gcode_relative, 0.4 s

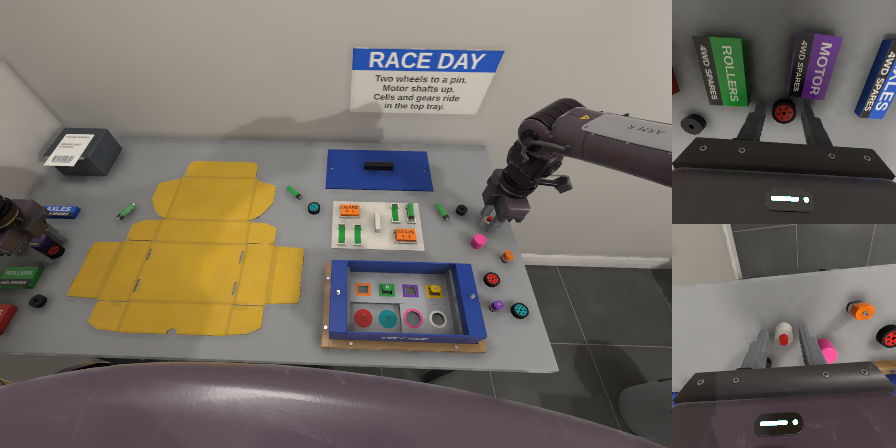R 575 -304 25, 0 0 -100, -100 -8 0, 38. L 378 693 15, 0 0 -100, 100 9 0, 46. Base. Head 7 57. Camera 125 10 640, 54 6 -84, 12 -99 0

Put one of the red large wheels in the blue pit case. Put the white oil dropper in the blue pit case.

T1 G91 G1 X0.0 Y0.0 Z0.0 A0.0 B0.0 C0.0 S21.0
T2 G91 G1 X-0.2 Y0.2 Z0.0 A-0.1 B-0.3 C0.0 S4.1
